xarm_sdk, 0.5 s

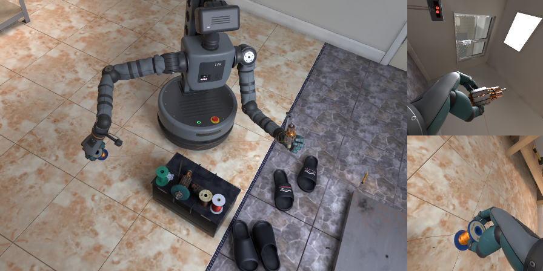R 277 -565 262, -36 14 -92, 48 -82 -31, 27, tips 14 24 123, 24 70 125, 5 64 125, -10 43 55, -22 42 50. L 578 181 544, 35 -70 62, -76 -60 -25, 34, tips 15 -20 125, 23 -71 125, 6 -68 125, -10 -43 56, -22 -42 51. Camera 1254 -508 1595, -57 26 -78, 29 95 11
right.set_servo_cartesian([277.4, -564.7, 261.8, -161.2, 12.8, 34.8])
right.set_gripper_position(240)
right.move_thumb(14.3, 24.5, 122.8)
right.move_index(24.0, 69.6, 124.6)
right.move_middle(5.0, 63.6, 124.7)
right.move_ring(-9.9, 42.7, 55.5)
right.move_little(-21.9, 42.0, 50.4)
left.set_servo_cartesian([578.3, 181.0, 543.8, -21.6, -47.9, 144.6])
left.set_gripper_position(304)
left.move_thumb(15.0, -20.2, 124.6)
left.move_index(23.2, -70.8, 125.2)
left.move_middle(5.7, -68.2, 124.9)
left.move_ring(-10.3, -43.3, 55.6)
left.move_little(-22.1, -41.9, 51.1)

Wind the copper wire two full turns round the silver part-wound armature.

right.set_servo_cartesian([246.5, -506.9, 269.1, -151.4, 14.8, 38.9])
right.set_gripper_position(109)
right.move_thumb(15.2, 48.1, 116.0)
right.move_index(22.1, 55.0, 120.9)
right.move_middle(5.7, 53.3, 120.6)
right.move_ring(-10.1, 43.0, 55.2)
right.move_little(-21.6, 42.0, 50.4)
left.set_servo_cartesian([597.5, 184.4, 604.7, -23.3, -46.9, 164.8])
left.set_gripper_position(175)
left.move_thumb(18.1, -57.2, 111.6)
left.move_index(21.2, -53.7, 120.2)
left.move_middle(5.5, -53.4, 118.5)
left.move_ring(-10.6, -42.6, 56.0)
left.move_little(-21.3, -40.9, 51.9)
